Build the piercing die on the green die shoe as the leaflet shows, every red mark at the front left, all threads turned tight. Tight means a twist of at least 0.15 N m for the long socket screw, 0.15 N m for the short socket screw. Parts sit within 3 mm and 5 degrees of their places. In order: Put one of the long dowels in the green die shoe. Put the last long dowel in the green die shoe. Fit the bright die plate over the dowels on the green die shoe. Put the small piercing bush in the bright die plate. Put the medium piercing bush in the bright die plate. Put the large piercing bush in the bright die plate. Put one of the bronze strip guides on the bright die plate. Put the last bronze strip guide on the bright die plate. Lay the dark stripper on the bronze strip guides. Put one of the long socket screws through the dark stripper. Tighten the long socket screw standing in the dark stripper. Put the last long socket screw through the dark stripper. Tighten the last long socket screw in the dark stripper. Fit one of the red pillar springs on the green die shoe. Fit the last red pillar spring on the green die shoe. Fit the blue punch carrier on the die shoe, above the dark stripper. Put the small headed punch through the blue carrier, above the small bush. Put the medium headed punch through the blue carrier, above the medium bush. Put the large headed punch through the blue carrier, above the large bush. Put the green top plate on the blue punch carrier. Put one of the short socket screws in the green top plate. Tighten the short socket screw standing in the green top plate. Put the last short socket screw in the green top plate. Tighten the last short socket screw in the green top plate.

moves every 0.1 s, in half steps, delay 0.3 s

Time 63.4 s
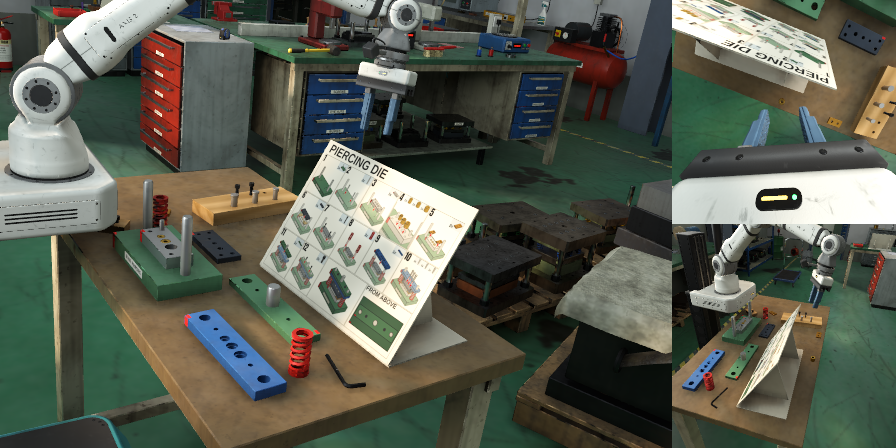C521 R534590608490598483412499547042e451518602

R504608500500498498500
R500610500
R498608500
R500606500
R502602498
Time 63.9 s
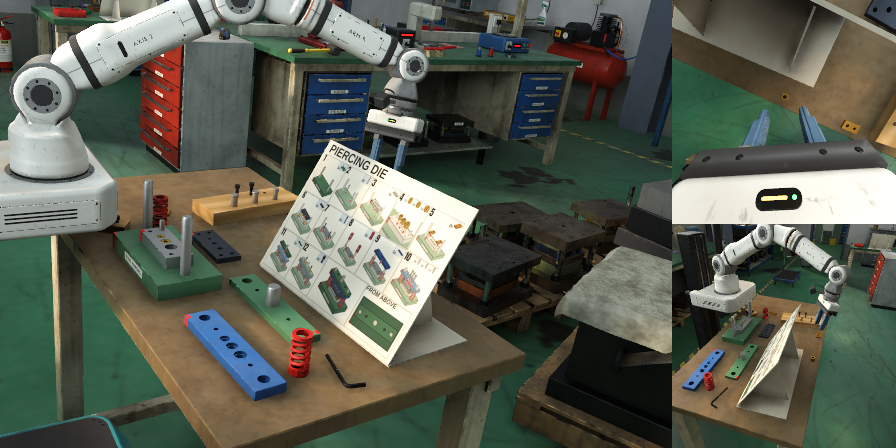C521 R538621612491598482410500544042e458530605

R500592500
R500576500
R500556500
R500538500
R500518500
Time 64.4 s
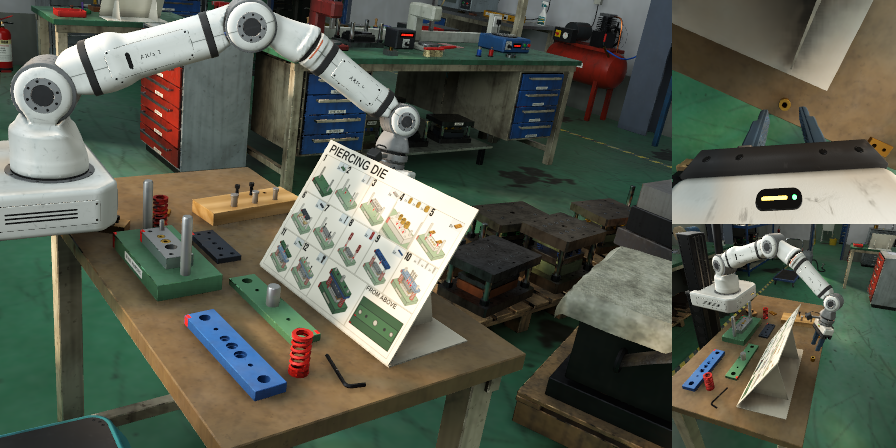C521 R538647612491598482410500544042e464543606

hold
hold
hold
hold
R498512500
R498524498
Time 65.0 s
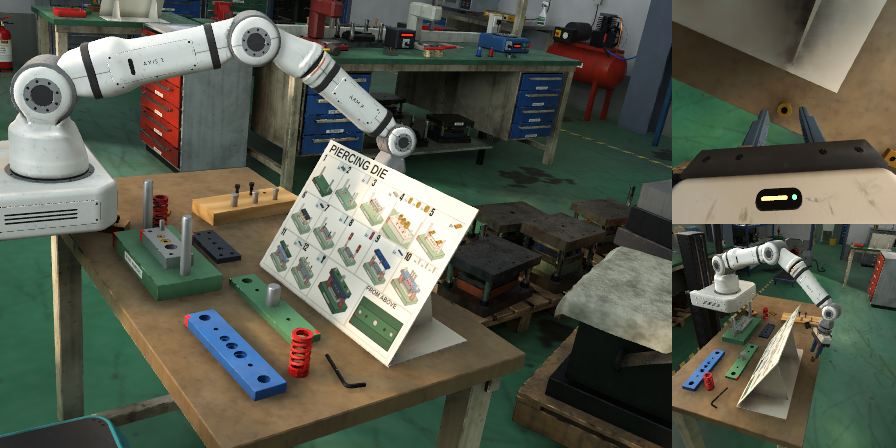C521 R538652612491598482410500544042e465546606

R500528498
R500524500
R498514500
hold
hold
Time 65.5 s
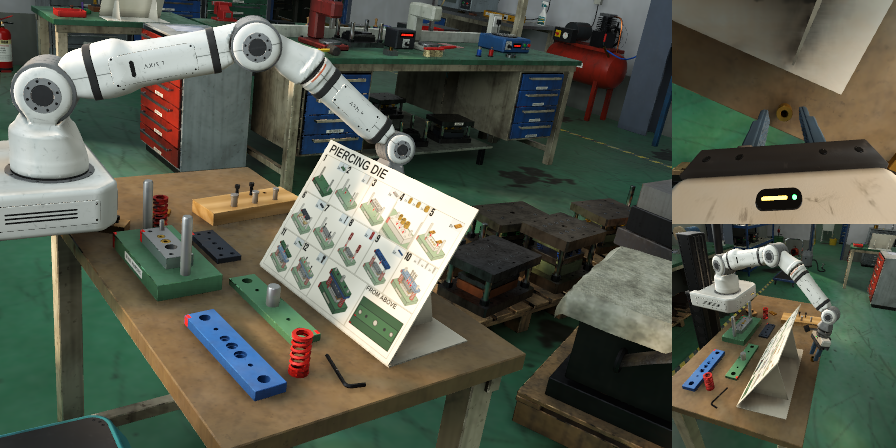C521 R538657611491598482410500544042e466550606

R500500500500500500460
R500500500500500500460
R500500500500500500460
R500498500500500500461
hold
hold
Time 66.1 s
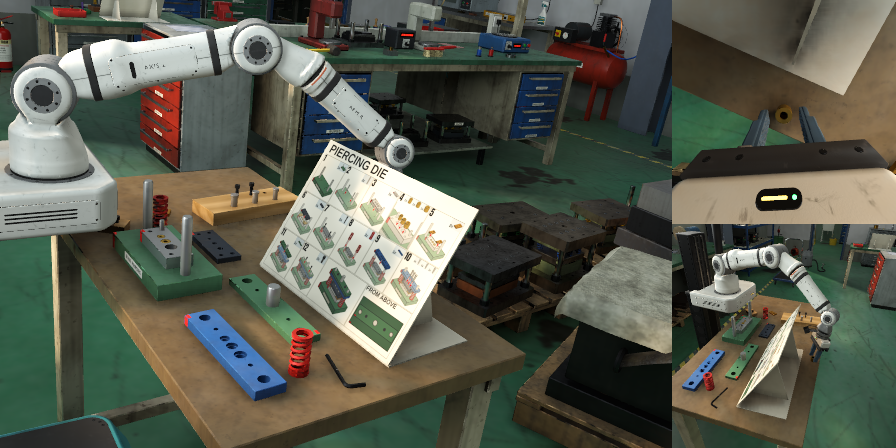C521 R538658611491598482410500544034e466550606

hold
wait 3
R500484500
R500466500
R500446500
R498432498
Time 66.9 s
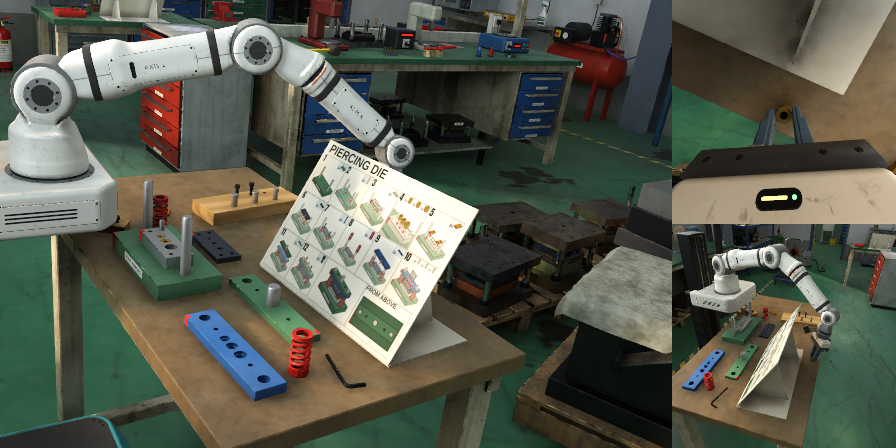C521 R538658611491598482410500544022e466549606

R500416498
R500406500
R500400500
R498400500
R498400498
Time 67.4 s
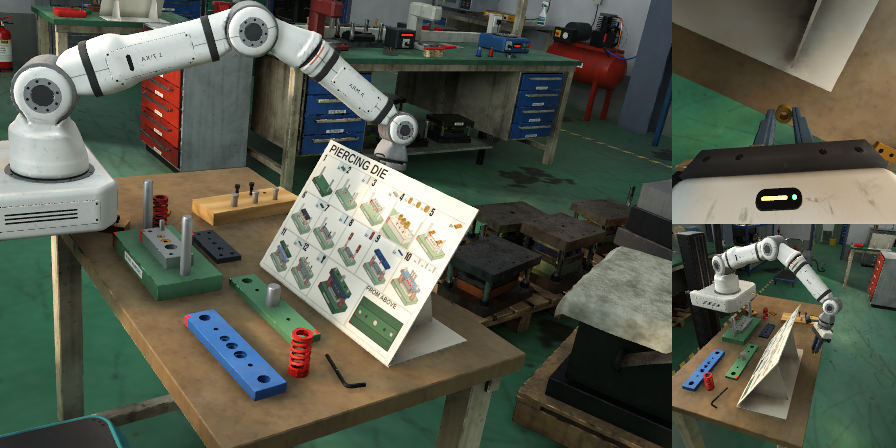C521 R538640611491598482410500544022e462538605

R500400500
R500400500
R500400500
R500402498
R500408498
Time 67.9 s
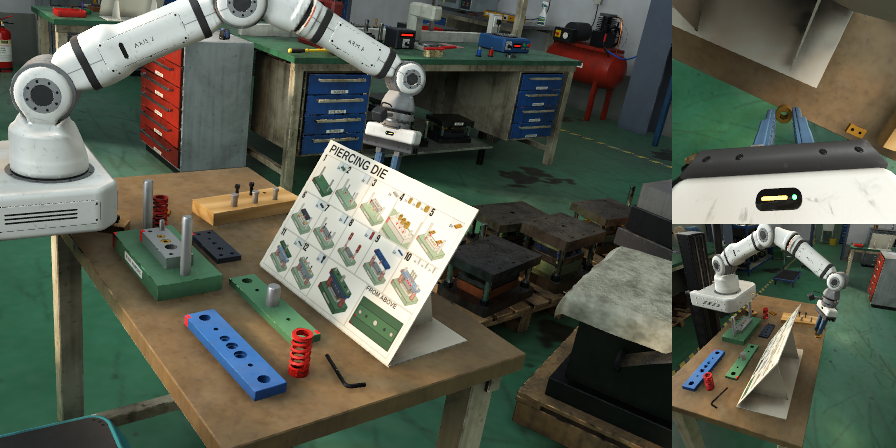C521 R538611611491598482410500544022e456526604

R500420500
R498434500
R498450500
R500466500
R500484500
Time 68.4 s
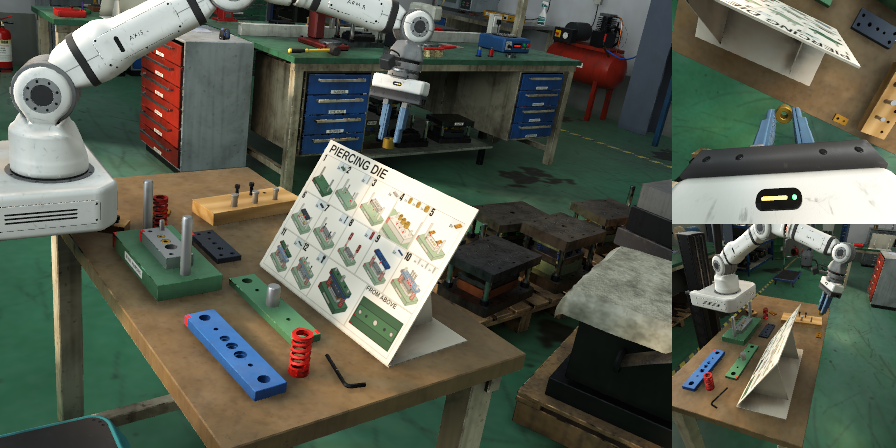C521 R539587611491598482410500544022e453521603

R500496500
hold
hold
B500500499
B500500491
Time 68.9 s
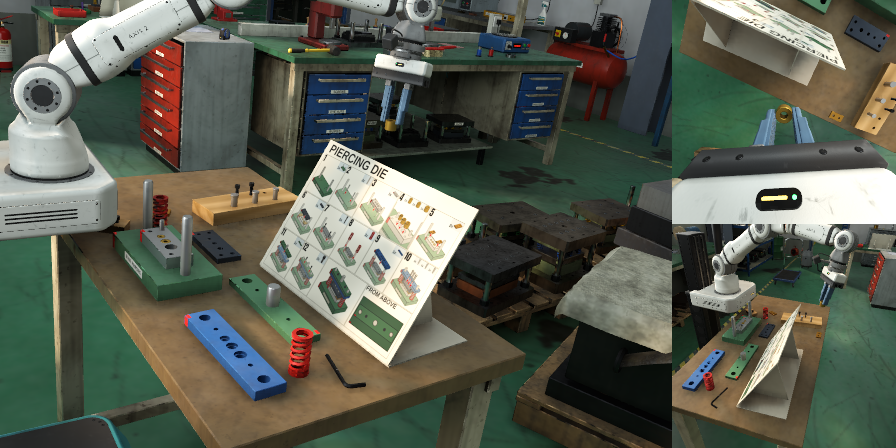C521 R539583611491598482410500544022e453521603

B500500480
R500498498 B500500472
B500499476
R500500498 B495498485
R498500502 B485498491
R494496500 B472498493
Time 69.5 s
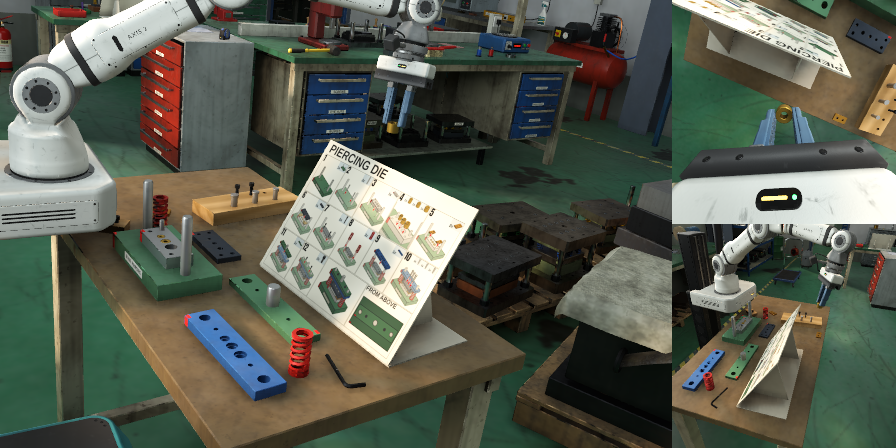C521 R540583604490598482412500548022e453521600

B461498493
B453498492
B450499492
B451499492
B456499492
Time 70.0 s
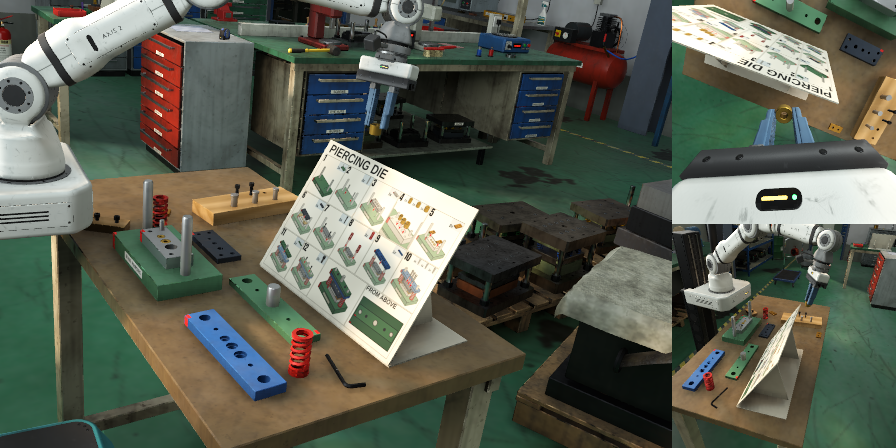C521 R525583596490598482412500547022e439521592

B464499492
B476500492
hold
hold
hold
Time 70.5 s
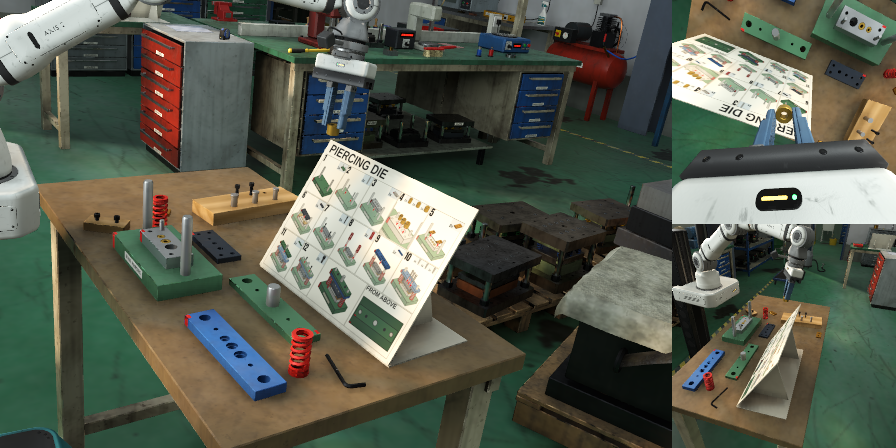C521 R506583586491598482412500547022e421521582

hold
hold
hold
hold
hold
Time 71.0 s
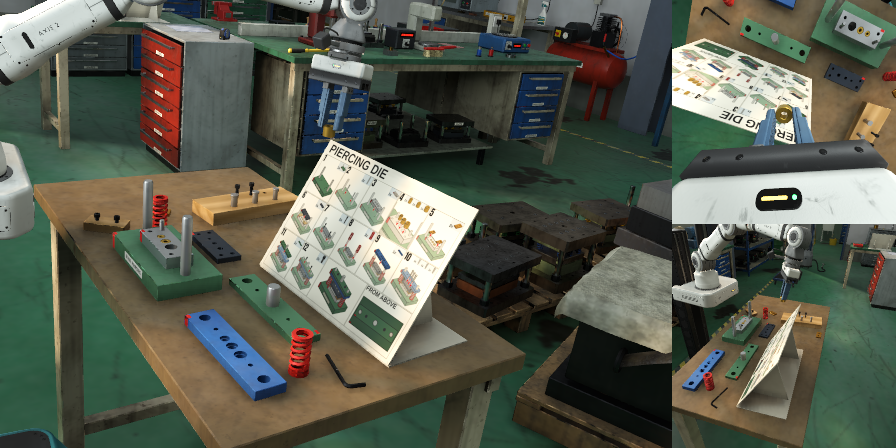C521 R507583585490598482412500548022e420521581

hold
R496484498 B500500500
R490474498
R468494493500494500500
R446528490500490500500
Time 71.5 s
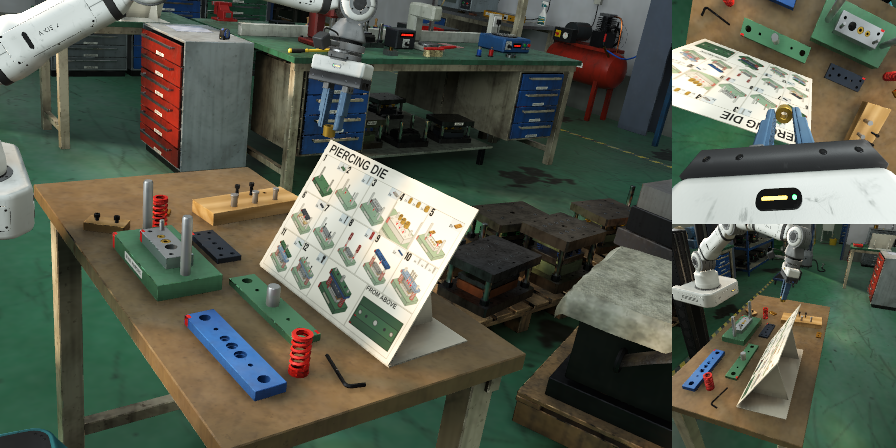C521 R507581584490598482412500548022e420521581

R432550486500486500500
R424558484500482500500
R420560484500478500500
R418560484500476500500
R418562484500474502500
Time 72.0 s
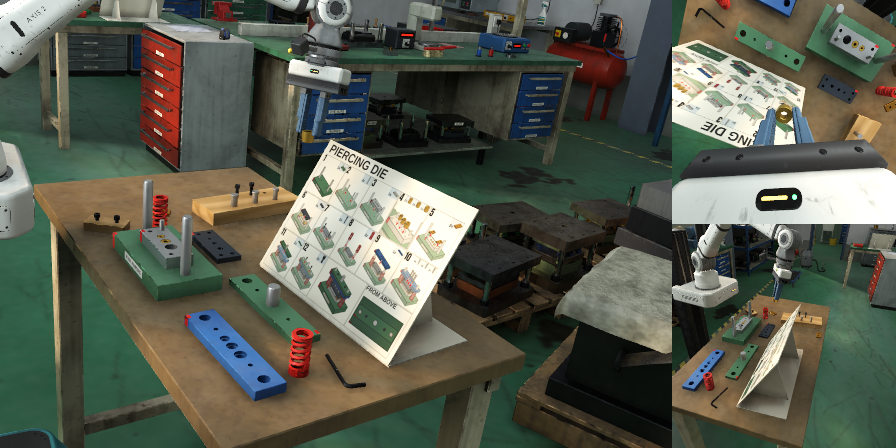C521 R493590582492598481408500539022e408506579

R420562484500472502500
R420562484500472500500
R420562484500474500500
R420562484500474500500
R420562484500474500500
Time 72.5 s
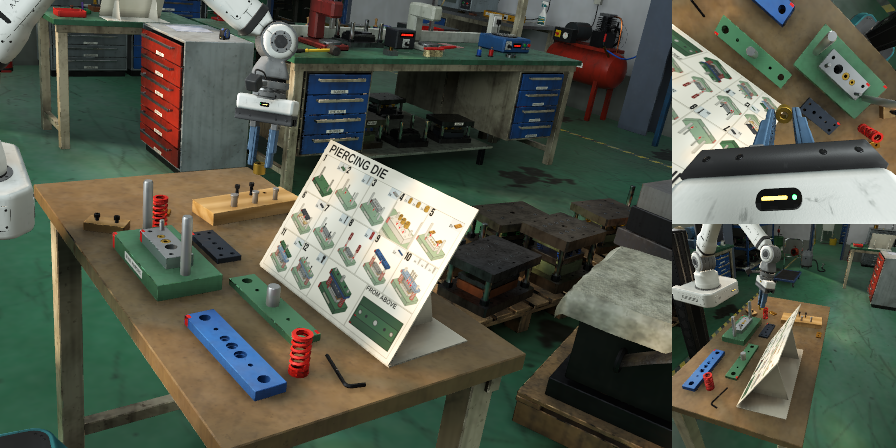C521 R471607577497598480401500515022e396496577

R420562484500474500500
R420560484500476502500
R422560486500480502500
R426560486500482500500
R440558488500486500500
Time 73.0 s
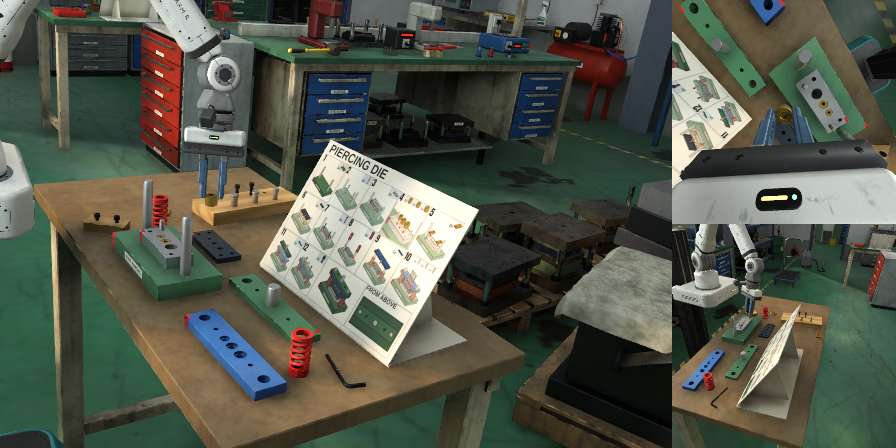C521 R447625573502598480401500489022e391493576

R458554491500492500500
R478544495
R492534500
R500518500
hold
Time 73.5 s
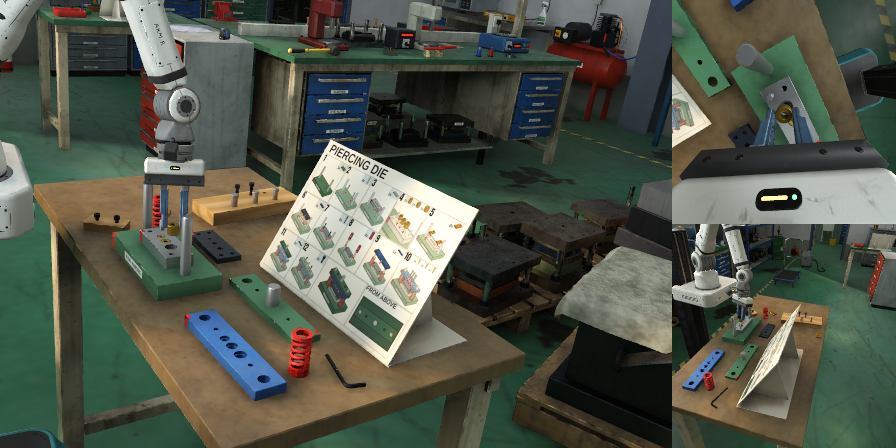C521 R435639570504598481402500480022e395495577

hold
hold
hold
R500504500
R500508500
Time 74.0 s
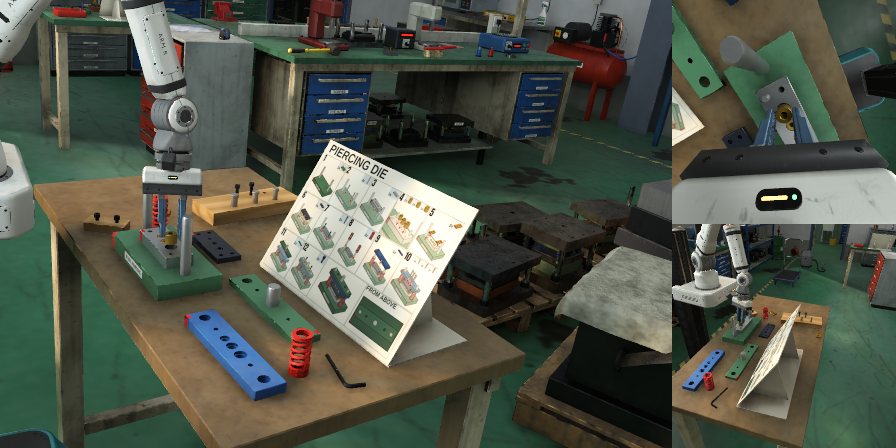C521 R435641570504598481402500480022e397497577

R500510500
R500510500
R500510500
R500508500
R500512500
R500514500
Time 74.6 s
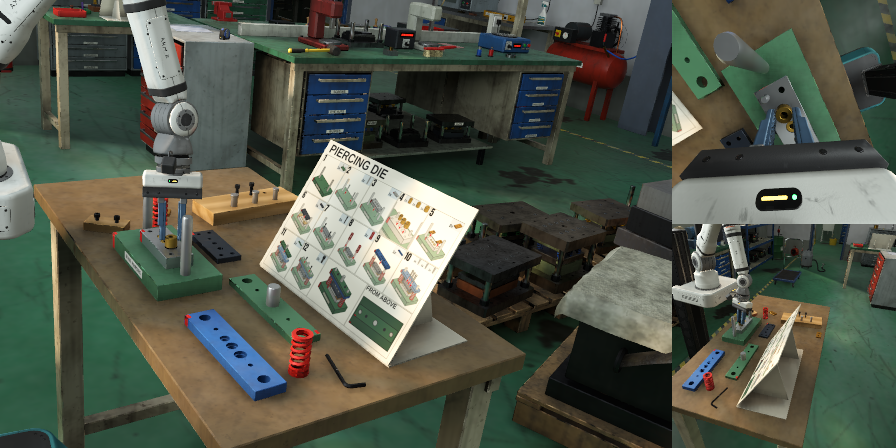C521 R435643570504598481402500481022e400499577

R500510500
hold
hold
hold
R500500500500500500512
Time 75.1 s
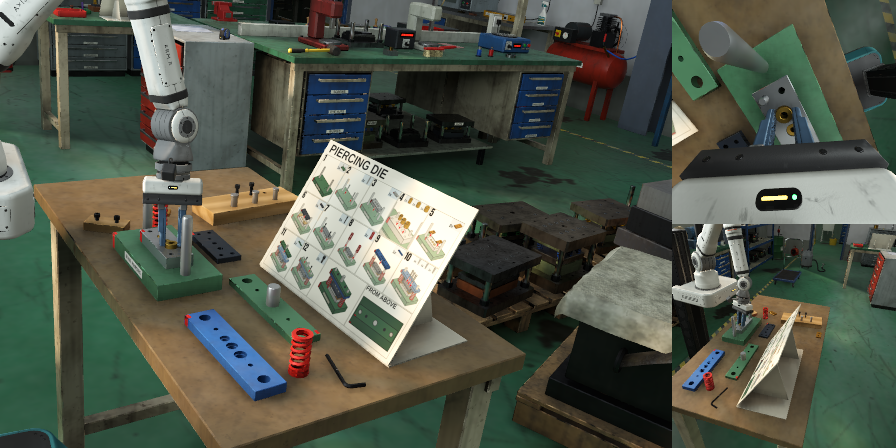C521 R435646570504598481402500480022e402500578

hold
hold
hold
hold
hold
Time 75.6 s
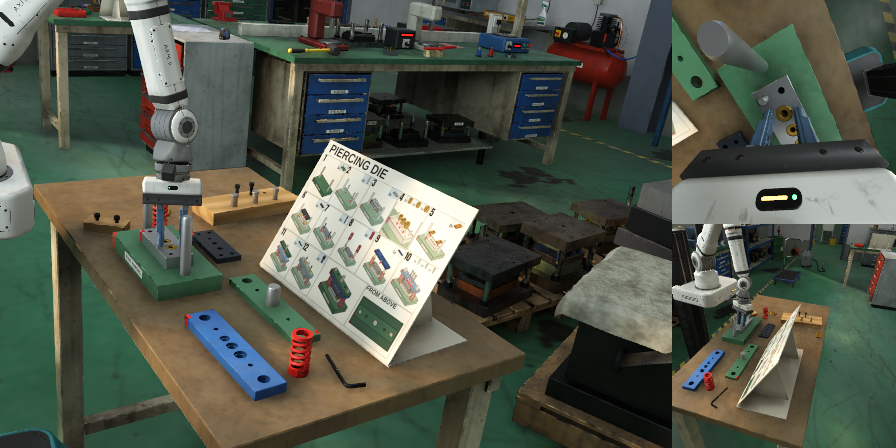C521 R435646570504598481402500481034e402500578

R500490500
R500474502
R498460516502500500500
R495452540
R492446562504502502500
R490440578504504502500
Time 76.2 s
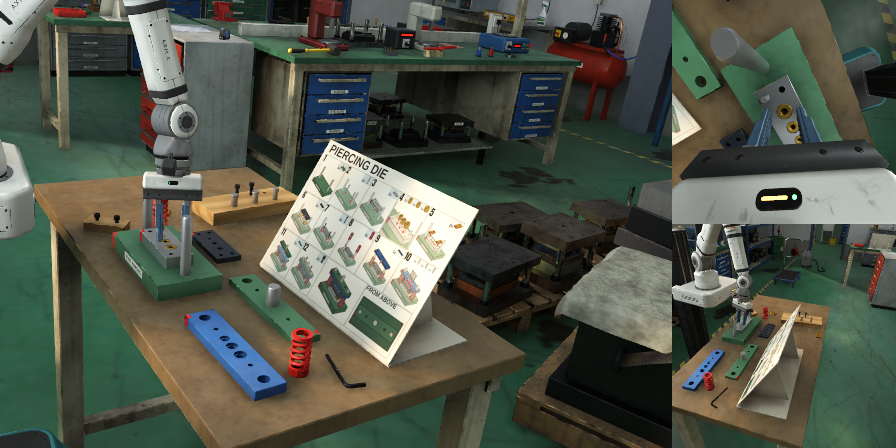C521 R435640573504598481402500481034e398497578

R488440586506504502500
R485442590508504502500
R483452594508506500500
R479464599508506500500
R475484603508506502539
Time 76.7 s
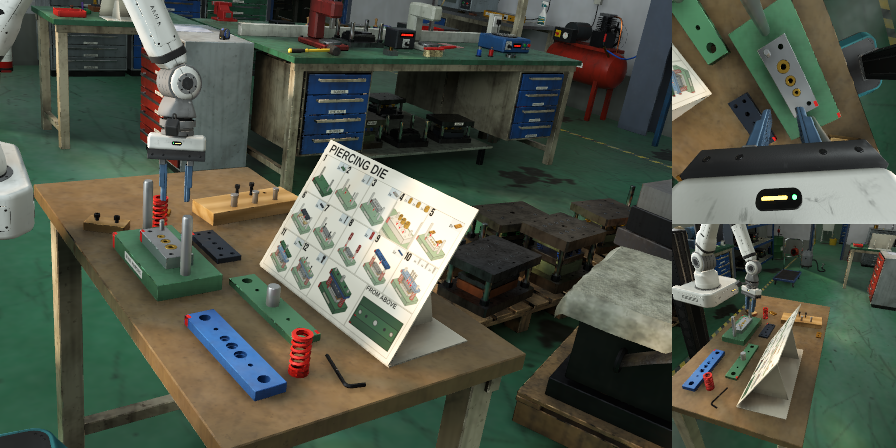C521 R432626592502599485401500483034e383489584

R471504603510506502500
R465526597510506502500
R463542591508504502500
R464558583508504502500
R464568577508506500500
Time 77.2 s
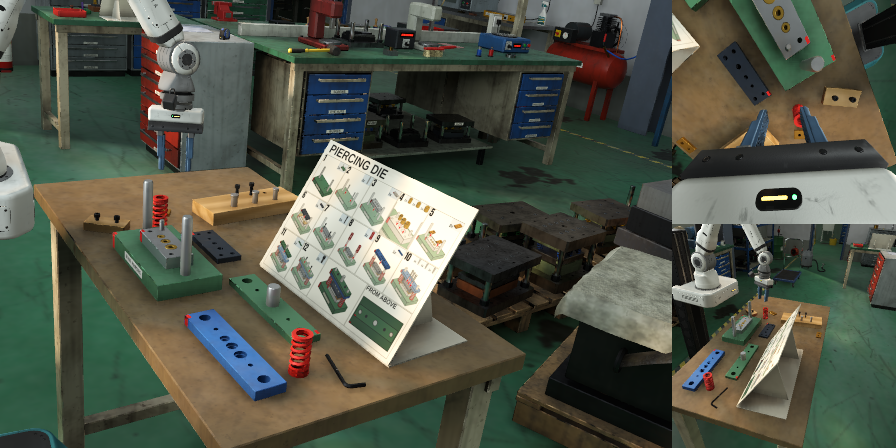C521 R424624621501600492401500489058e378489594

R464572571508506500500
R462574567508504500500
R468572559506502500500
R477566545504502500500
R485556528
